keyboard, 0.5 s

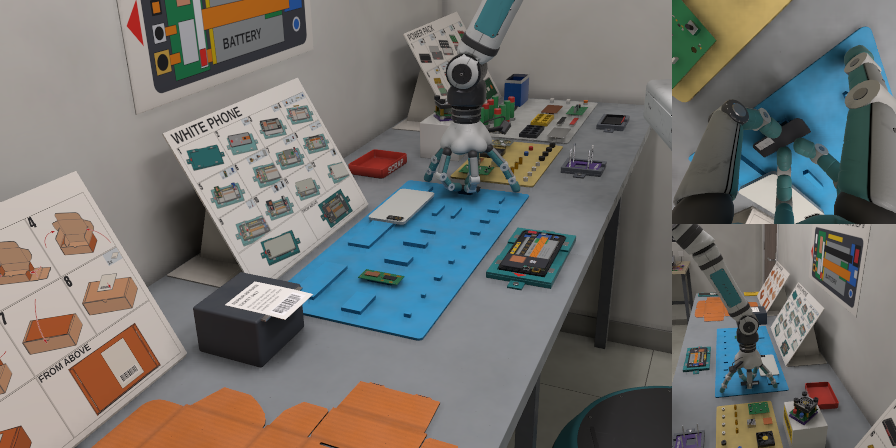R 243 558 1456, 0 100 -1, -48 0 -88, 22, tips 0 -19 132, 98 -32 140, 11 16 132, -11 16 132, -98 -32 140. Base. Camera 576, -2 39 92, 100 6 0

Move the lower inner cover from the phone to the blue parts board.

> f8 x3 index 4 0 -2 ring -1 1 1 little -2 -1 -2
